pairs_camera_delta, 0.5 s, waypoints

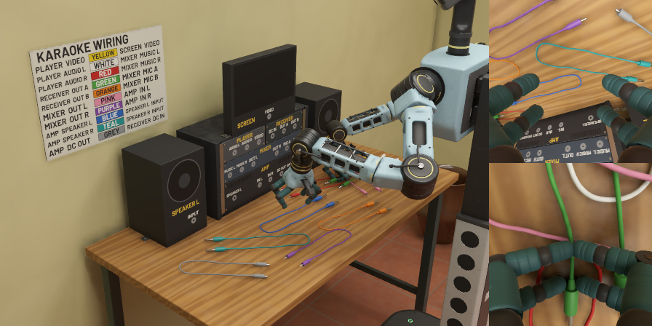R 373 70 2302, 14 85 50, 63 31 -71, 0, tips 19 -4 110, 19 8 111, -19 13 107, -19 -12 107. L 145 112 1740, -9 74 66, -95 14 -29, 57, tips 19 37 119, 19 -37 119, -19 -37 119, -19 36 119. Base. Camera 1015, -1 -91 -41

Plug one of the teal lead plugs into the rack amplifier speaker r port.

R: position x=+2 y=-11 z=-4 rotation rx=+0.1 ry=+0.2 rz=-0.2 grip=+1 thumb thumb_x=+0 thumb_y=+11 thumb_z=-10 index index_x=+0 index_y=-18 index_z=-16 middle middle_x=+0 middle_y=-13 middle_z=-9 ring ring_x=+0 ring_y=+13 ring_z=-9 | L: position x=-1 y=+0 z=+1 rotation rx=+0.0 ry=+0.0 rz=-0.1 grip=-1 thumb thumb_x=+0 thumb_y=+0 thumb_z=+0 index index_x=+0 index_y=+0 index_z=+0 middle middle_x=+0 middle_y=+0 middle_z=+0 ring ring_x=+0 ring_y=+0 ring_z=+0 | base forward=+0 left=+0 turn_left=+0.0
